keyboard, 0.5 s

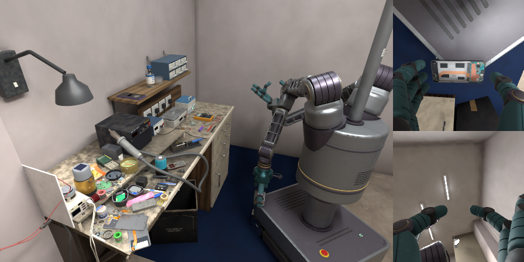R 592 527 1757, -20 -98 6, -93 21 29, 58, tips 0 -44 218, 37 159 211, 0 42 221, -37 165 206. L 436 1176 1267, 0 100 0, -30 0 -95, 177, tips 0 104 232, 37 -101 235, 0 -101 235, -37 -101 235. Camera 1503, 0 47 88, 100 1 0

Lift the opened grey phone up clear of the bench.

L> a2 f24 w2
